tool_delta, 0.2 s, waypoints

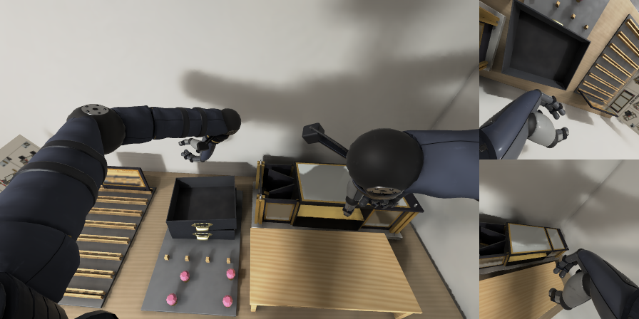R 231 363 258, 0 100 0, 77 0 64, 28, tips 15 25 124, 24 68 126, 6 68 125, -10 40 66, -21 40 60. L -190 477 570, -88 22 42, -19 -98 12, 22, tips 15 -28 125, 24 -65 125, 6 -66 126, -10 -40 66, -21 -39 60. Base. Head 20 43. Camera 759, 0 68 73, 100 0 0

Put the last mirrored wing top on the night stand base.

R500500500500500500501t500500500i500499500m500500500r500500500l499500499 L513506539522528491499t500500500i500500500m500500500r500500500l500500500 B500500500
